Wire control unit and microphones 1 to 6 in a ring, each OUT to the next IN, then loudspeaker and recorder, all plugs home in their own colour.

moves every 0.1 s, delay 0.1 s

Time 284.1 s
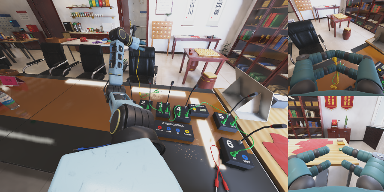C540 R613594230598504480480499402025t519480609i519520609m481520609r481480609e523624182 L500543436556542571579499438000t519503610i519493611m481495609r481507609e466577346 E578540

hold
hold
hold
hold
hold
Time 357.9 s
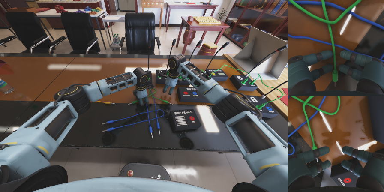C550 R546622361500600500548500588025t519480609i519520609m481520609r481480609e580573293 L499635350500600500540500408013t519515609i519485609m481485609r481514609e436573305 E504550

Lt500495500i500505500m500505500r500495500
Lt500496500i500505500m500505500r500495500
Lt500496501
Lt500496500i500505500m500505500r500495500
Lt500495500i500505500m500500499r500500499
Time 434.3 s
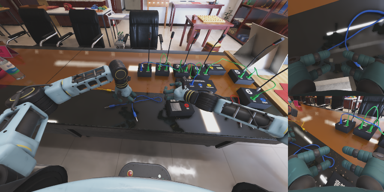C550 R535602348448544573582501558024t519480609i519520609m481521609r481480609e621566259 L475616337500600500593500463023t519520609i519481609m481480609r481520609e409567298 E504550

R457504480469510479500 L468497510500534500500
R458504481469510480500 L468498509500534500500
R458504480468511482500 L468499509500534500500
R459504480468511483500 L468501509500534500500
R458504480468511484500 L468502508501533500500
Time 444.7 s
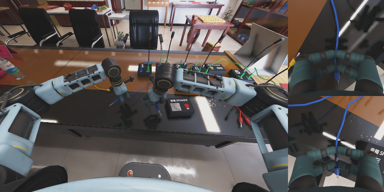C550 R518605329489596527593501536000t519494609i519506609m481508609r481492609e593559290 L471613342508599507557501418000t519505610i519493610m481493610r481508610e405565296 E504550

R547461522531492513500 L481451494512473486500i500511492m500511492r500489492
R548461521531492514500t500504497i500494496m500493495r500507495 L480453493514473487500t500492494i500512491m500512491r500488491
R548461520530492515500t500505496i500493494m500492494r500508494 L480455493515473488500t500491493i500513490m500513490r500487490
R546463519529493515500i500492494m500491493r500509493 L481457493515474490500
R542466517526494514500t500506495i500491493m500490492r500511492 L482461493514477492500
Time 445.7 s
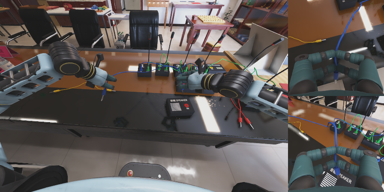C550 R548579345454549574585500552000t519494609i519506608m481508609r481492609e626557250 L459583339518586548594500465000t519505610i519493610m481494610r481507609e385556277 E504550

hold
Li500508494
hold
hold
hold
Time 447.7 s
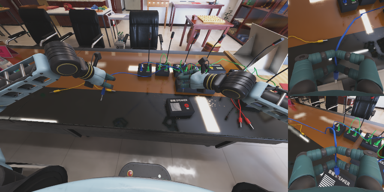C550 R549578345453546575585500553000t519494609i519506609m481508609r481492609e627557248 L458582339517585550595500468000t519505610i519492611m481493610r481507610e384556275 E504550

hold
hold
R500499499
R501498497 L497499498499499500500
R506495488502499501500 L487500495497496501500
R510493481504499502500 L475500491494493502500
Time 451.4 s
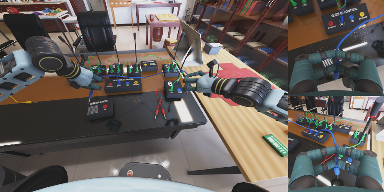C550 R552576339452542577585500553000t519494609i519506609m481508609r481492609e626554239 L444582335508591541598501479000t519505610i519492611m481493610r481507610e377554268 E504550

B501482495
B500492497
hold
hold
hold
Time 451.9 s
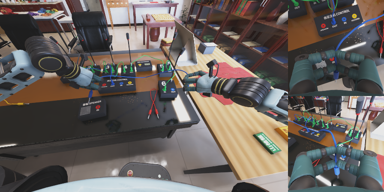C550 R552576339452542577585500553000t519494609i519506609m481508609r481492609e629554239 L444582335508591541598501479000t519505610i519492611m481493610r481507610e380554268 E504550

hold
hold
hold
hold
hold
hold
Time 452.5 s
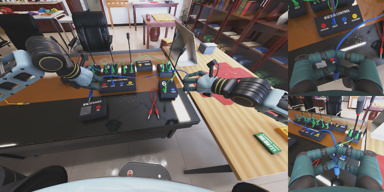C550 R552576339452542577585500553000t519494609i519506609m481508609r481492609e629554238 L444582335508591541598500479000t519505610i519492611m481493610r481507610e380554268 E504550

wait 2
R502503504503500502500 L504500503505498499500
R505506510507500505500 L507501508510496498500
R509511518511500508500 L512502513516493498500
R512514522514500511500 L516502517520490497500
R512516523515499511500t500504497m500493495 L519503519523489497500
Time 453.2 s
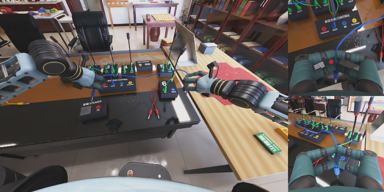C550 R554577342450535579585500553000t519494609i519506609m481508609r481492609e629555239 L446582337508587549599501483000t519505610i519492611m481493610r481507610e380554268 E504550

R510516520514498511500i500493495m500492494r500508494 L520503520525489498500t500494496i500509493m500508494r500493494
R507515517512498509500t500505496i500492494m500491493r500509493 L520503520527489499500t500494495i500510492m500509493r500492493
R507513515511499508500t500506495i500491493m500490492r500510492 L521503521529488499500t500493495i500511491m500510492r500490492
R509511512509500507500t500505496i500492494m500491493r500509493 L523503521530488500500t500492494i500512490m500511491r500489491
R509509509506501505500t500506495i500491493m500490492r500510492 L524504522531487501500i500513489m500512490
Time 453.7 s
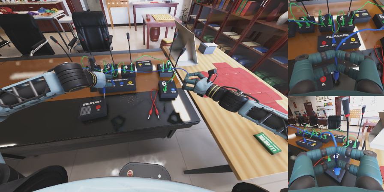C550 R557582350445513582583502555000t519494609i519506609m481508609r481492609e627565240 L453583346500566575600501499000t519505610i519493610m481493610r481507610e384559274 E504550

R507506505504501503500t500505496i500492494m500491493r500509493 L525504522531487502500t500491493i500514489r500488490e536544532
Rt500503498i500495497m500494496r500506496 L525504522531487503500e542552528
L523507525530487504500e547558521
L520510530530486506500e549557514
L514513537526488506500e546552507
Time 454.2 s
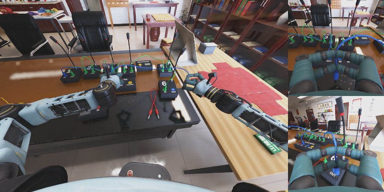C550 R559585353445506583584503555000t519494609i519506609m481508609r481492609e625574239 L462584356484531594599500517000t519505610i519493610m481494610r481506609e397576286 E504550

L506515544520491506500e540544500
L499515544513494504500e530533497
R499499499 L493514540e521522496
L491512530e513515496
L492508521502500501500e508510497
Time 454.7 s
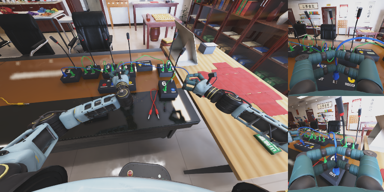C550 R559585353445506583584503555000t519494609i519506609m481508609r481492609e625574239 L465589372471505596596500529000t519505610i519493610m481494610r481506609e412592287 E504550

L494505513501500501500e505507498
Lt500493494i500512490m500511491r500490491
Lt500495496i500509494m500507495r500493495
Lt500495497i500507495r500494496
hold
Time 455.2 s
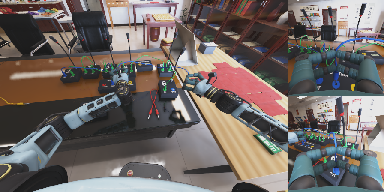C550 R559585353445506583584503555000t519494609i519506609m481508609r481492609e625574239 L463591378471503596596500529000t519505610i519493610m481493610r481507609e414594286 E504550

Lm500507495
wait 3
Li500508494
L499502499499500499500
L500504500498500498500e504505497
L500506501e506508495
L499506502498500499500e507509495
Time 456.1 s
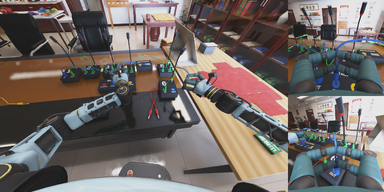C550 R559585353445506583584503555000t519494609i519506609m481508609r481492609e625574239 L463592379471505596596500529000t519505610i519493611m481493610r481507610e414595286 E504550

L499506502e506509495
L498507502e506509495
L498506502e506508495
L498506502e506508495
L499506500e506508494
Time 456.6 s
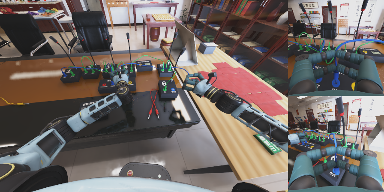C550 R559585353445506583584503555000t519494609i519506609m481508609r481492609e625574239 L463595380471506595596500529000t519505610i519493611m481493610r481507610e417599283 E504550

L499505499e506508494
L500504498
hold
hold
L499500499
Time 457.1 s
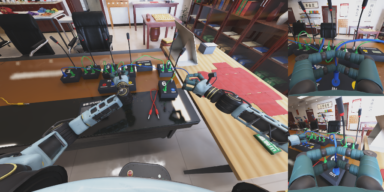C550 R559585353445506583584503555000t519494609i519506609m481508609r481492609e625574239 L463596380471506595596500529000t519505610i519493611m481493610r481507610e418601281 E504550

hold
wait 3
L499505500
L499510500e505507495
L499515500e507510492
L499518500e508511491
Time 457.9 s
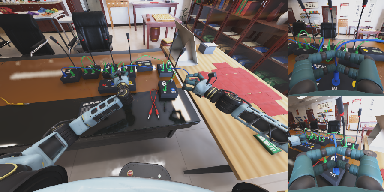C550 R559585353445506583584503555000t519494609i519506609m481508609r481492609e625574239 L463598380471506595596499529000t519505610i519493611m481493610r481507610e419602281 E504550

L499519500t500494496i500509493m500508494r500493494e507510491
L499518500t500494495i500510492m500509493r500492493e507510491
L499517500t500493494i500511491m500510492r500490492e507509491
L499515499t500492494i500512490m500511491r500489491e507509492
Lt500492493i500513489m500512490r500488490
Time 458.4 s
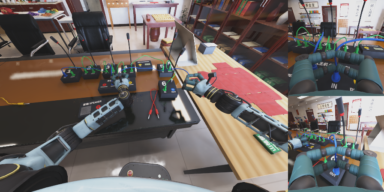C550 R559585353445506583584503555000t519494609i519506609m481508609r481492609e625575240 L463603381471506595596499529000t519505610i519493610m481493610r481507610e421606278 E504550

L499512499i500514489
Lt500493494i500512490m500511491r500490491
Lt500495496i500509493m500508494r500493494
Lt500496498i500506496m500505497r500496497
hold
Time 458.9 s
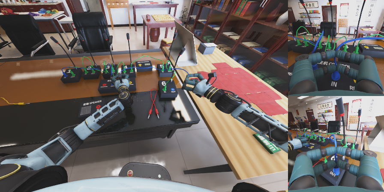C550 R559585353445505583584503555000t519494609i519506609m481508609r481492609e625575241 L463603381471506595596499529000t519505610i519493610m481494609r481507609e422607278 E504550

hold
L498508502t500496497i500507495r500494497
L498509501m500506496r500494496e505504495
R499500501 L498510501t500495496i500508494r500493496e507506493
L498509501i500509493m500507495r500492495e508508492
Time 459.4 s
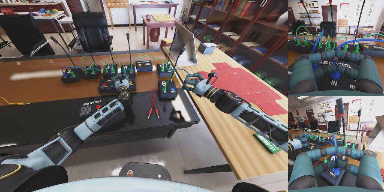C550 R559585353445505583584503555000t519494609i519506609m481508609r481492609e625574241 L463604381471506595596499529000t519505610i519492611m481493609r481507609e422607277 E504550

L499504501m500508495e509508492
L498498501t500494495m500508494e510508492
L498497501t500499497i500504495m500503496r500497496e509506494
Lt500508499i500495498m500494499r500506499
Lt500514500i500488499m500487500r500512500
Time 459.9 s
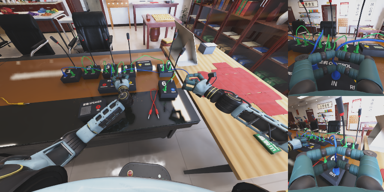C550 R559585353445506583584503555000t519494609i519506609m481508609r481492609e625574240 L463604380471507595596500529000t519505609i519492610m481493609r481507609e426610273 E504550

Lt500515500i500487499m500486501r500513501
Lt500510500i500490500r500510501
L500499499t500504500i500496500m500495500r500505500
Lm500499500r500501500
Lt500499500
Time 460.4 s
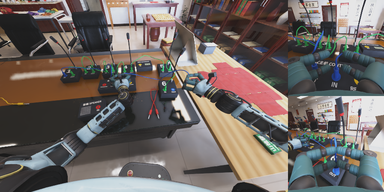C550 R559585353445506583584503555000t519494609i519506609m481508609r481492609e625574240 L463604380471506595596500529025t519521609i519480609m481480609r481520609e426610273 E504550

hold
hold
hold
hold
hold
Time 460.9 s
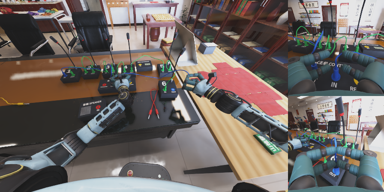C550 R559585353445506583584503555000t519494609i519506609m481508609r481492609e625574239 L463604380471506595596499529024t519520609i519480609m481480609r481520609e427610273 E504550

hold
hold
hold
hold
hold
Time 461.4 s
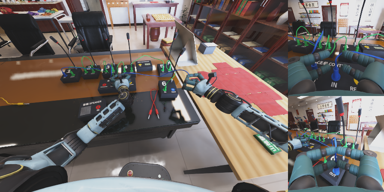C550 R559585353445506583584503555000t519494609i519506609m481508609r481492609e625574239 L463604380471506595596499529024t519520609i519480609m481480609r481520609e427610273 E504550

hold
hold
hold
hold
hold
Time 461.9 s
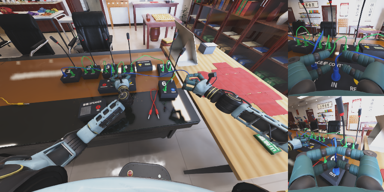C550 R559585353445506583584503555000t519494609i519506609m481508609r481492609e625574239 L463604380471506595596500529024t519520609i519480609m481480609r481520609e427610273 E504550

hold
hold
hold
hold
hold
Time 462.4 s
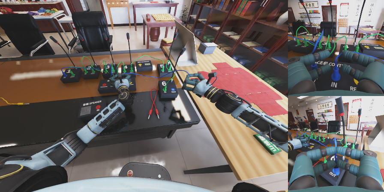C550 R559585353445506583584503555000t519494609i519506609m481508609r481492609e625574239 L463604380471506595596500529024t519520609i519480609m481480609r481520609e427610273 E504550

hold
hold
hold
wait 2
R494505507 L503496488e504506491
R488510515500501500500 L507493476500501499500e506511482
